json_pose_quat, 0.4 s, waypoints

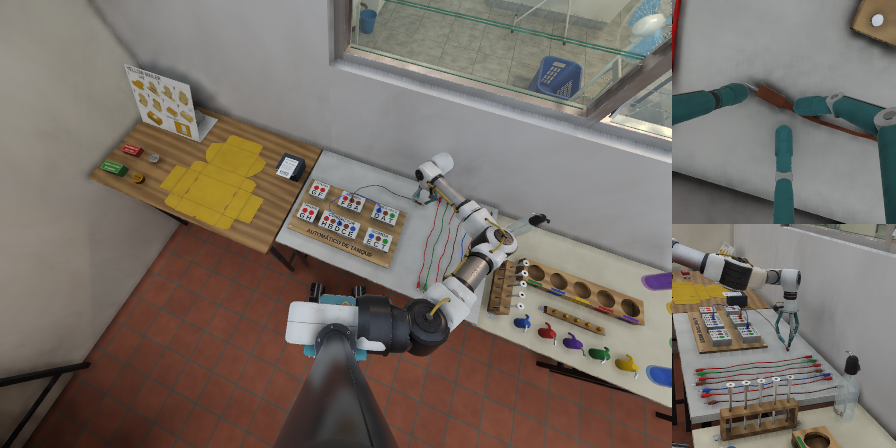R 622 -382 39, -2 -3 -100, 47 88 -4, 35, tips 0 -40 200, 14 8 199, -13 8 200. Base. Camera 43 -5 1107, 36 3 -93, 8 -100 -1
{"arm": {"position": [0.622, -0.382, 0.039], "rotation": [0.004, -0.244, -0.970, 0.018], "gripper": 0.035, "thumb": [0.000, -0.040, 0.200], "index": [0.014, 0.008, 0.199], "middle": [-0.013, 0.008, 0.200]}, "base": [0.000, 0.000, 0.000]}

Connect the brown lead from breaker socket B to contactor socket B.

{"arm": {"position": [0.621, -0.383, 0.011], "rotation": [0.004, -0.247, -0.969, 0.022], "index": [0.014, 0.008, 0.200]}}
